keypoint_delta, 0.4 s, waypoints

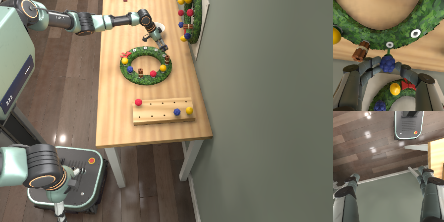R -232 706 175, 0 100 0, 8 0 100, 126, tips 0 -75 146, 12 74 147, -12 74 147. L 45 936 1126, 51 86 8, -21 4 98, 29, tips 0 22 144, 12 -24 146, -12 -23 146. Base. Camera 1048, 5 82 57, 100 -6 0

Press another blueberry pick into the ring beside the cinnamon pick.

R499500500500500500500500500 L499523500504499486497501516t500474489i500523491m500524490 B500500500
